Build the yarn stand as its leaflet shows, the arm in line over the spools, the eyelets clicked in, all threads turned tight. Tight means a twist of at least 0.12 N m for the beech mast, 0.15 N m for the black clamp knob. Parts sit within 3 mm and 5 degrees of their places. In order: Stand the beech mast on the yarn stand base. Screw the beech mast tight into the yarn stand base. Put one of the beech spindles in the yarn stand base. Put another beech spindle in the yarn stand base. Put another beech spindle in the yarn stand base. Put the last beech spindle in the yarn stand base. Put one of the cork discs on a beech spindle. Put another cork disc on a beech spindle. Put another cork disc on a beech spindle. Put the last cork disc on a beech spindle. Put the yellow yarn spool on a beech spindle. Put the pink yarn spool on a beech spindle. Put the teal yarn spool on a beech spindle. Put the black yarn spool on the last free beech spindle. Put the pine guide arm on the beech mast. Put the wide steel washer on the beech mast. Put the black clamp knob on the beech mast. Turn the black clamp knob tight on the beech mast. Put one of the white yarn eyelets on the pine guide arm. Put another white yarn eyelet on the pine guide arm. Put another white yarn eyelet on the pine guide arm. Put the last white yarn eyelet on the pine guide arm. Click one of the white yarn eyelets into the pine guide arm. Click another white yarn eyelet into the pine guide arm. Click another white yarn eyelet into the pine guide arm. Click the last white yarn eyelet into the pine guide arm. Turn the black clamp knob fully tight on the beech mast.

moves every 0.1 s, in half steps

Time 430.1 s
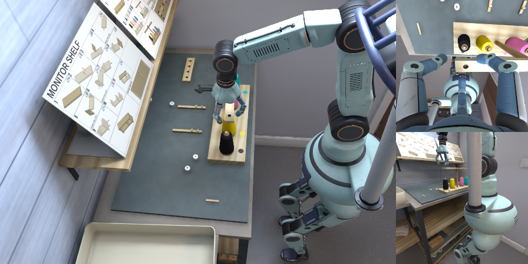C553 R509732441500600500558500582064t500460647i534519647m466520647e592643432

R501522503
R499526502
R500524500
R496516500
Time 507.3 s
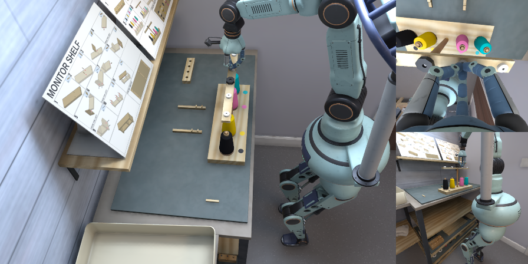C553 R518733503499600500555500583000t500496645i505505645m495505645e590645461

R501506503
R501490503t500526482
R499472502
R500464500t500526482m531481472
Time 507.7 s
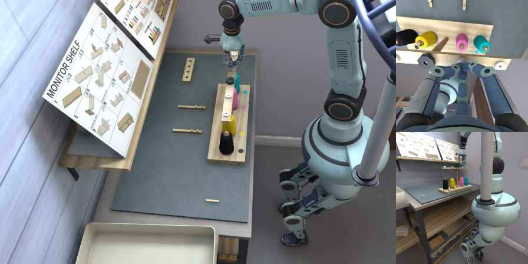C553 R518729503500600500556500583000t500496645i505505645m495505645e591645460

R501478498t500527482i469480472m531480472
Ri469480471
Rm531480471
Ri468480470
R500498496t500527480
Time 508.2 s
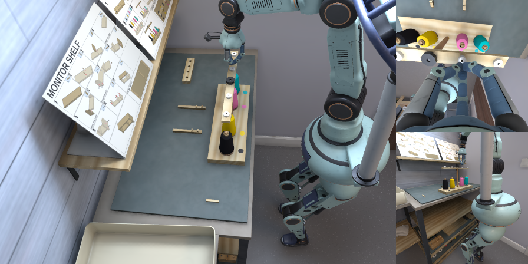C553 R518728503500600500556500583000t500496646i505505646m495505646e591644460

R497500474499500502500t500521485i474484478m526483478
R493502450498500504500t500515490i481488486m519488486
R492500425t500509494i488493492m511492492
R487500407501500503500t500502498i497498498m503498498
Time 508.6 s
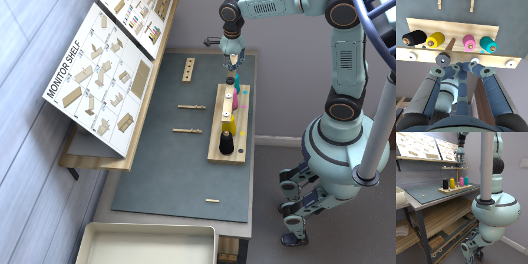C553 R517728492499600499556501583000t500495646i506505646m495505646e595643457

R483502401t500502498i498499498m502499498
R483506401501500498500t500502498
R484508413499500497500i497498498m503498498
R485510430497500496500
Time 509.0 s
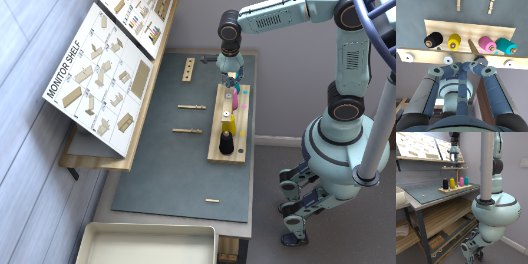C553 R514728474499600501555500583000t500494646i507505646m493506646e597643455

R491514458t500503499
R496518480
R500520496
R499520502
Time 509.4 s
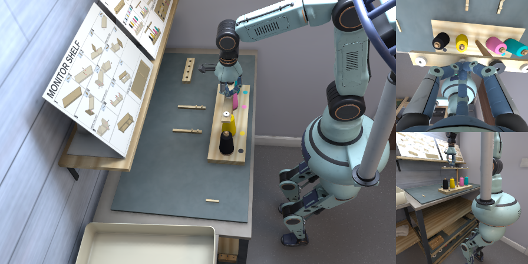C553 R513732465500600500555500583000t500494646i507505646m493506646e595643454

R501518503
R501522503t500513493i484491490m515491490
Rt500523485i473484478m527484478
R500520504t500527481i468481471m532481471
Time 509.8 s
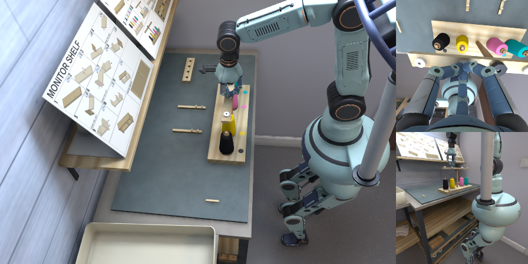C553 R513733465499600500556501583000t500495645i506505645m495505645e595643454

R500506504
R501488503t500526482i469481472m531481472
R501474503
R500466500t500527482i469480472m531480472
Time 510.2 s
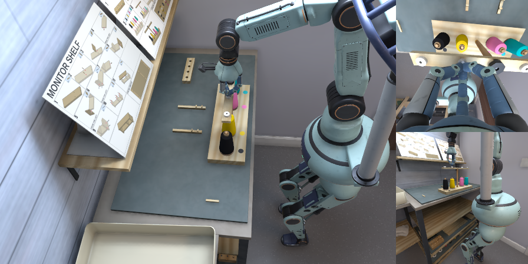C553 R513730466500600500556500583000t500496645i505505645m495505645e596643454

R500478500t500527481i469480471m531480471
R500492500
Ri468480470
hold
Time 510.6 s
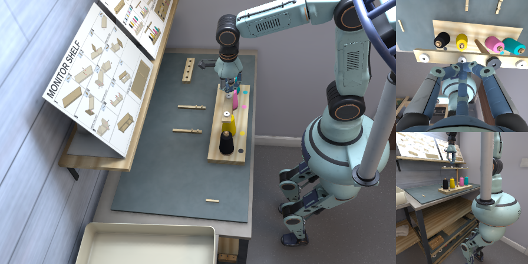C553 R513728466500600500556500583000t500496646i505505646m495505646e596643454

R500500496t500526480i469481470
R496502476t500521485i474484478m525484478
R493504454t500515490i481489486m518488486
R489508430t500508495i489493493m511493493
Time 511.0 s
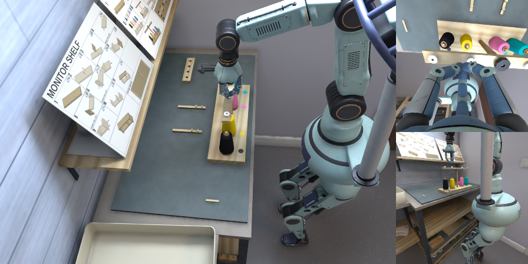C553 R512728459500600500556500583000t500495646i505505646m495505646e596643454

R489512417t500502498i497499498m503498498
R489510426t500501499i498499499m502499499
R493506446t500502498
R495510469
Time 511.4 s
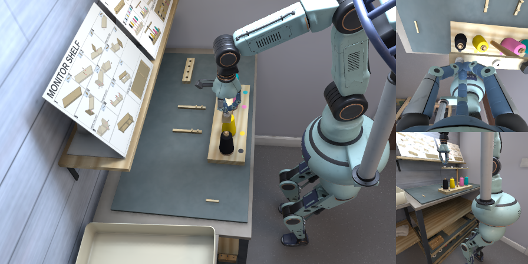C553 R510730444500600501555499583000t500494646i507505646m493505646e593644452

R498516490
R500518500
R499518502
R499518502i497499498
